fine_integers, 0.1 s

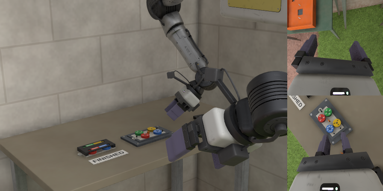R 104 -418 77, 70 -21 -68, -28 -96 0, 33. L 395 281 263, 35 -68 -65, -92 -12 -37, 94. Base. Camera 728 868 566, -36 -89 -28, -92 38 -3
10383,-41800,7702,27524,-3937,11925,3286,39499,28119,26345,18382,-19080,11752,9400,0,0,0

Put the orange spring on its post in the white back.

7378,-41887,7234,28097,-2321,12257,3286,39479,28100,26340,18389,-19085,11748,9400,0,2,1
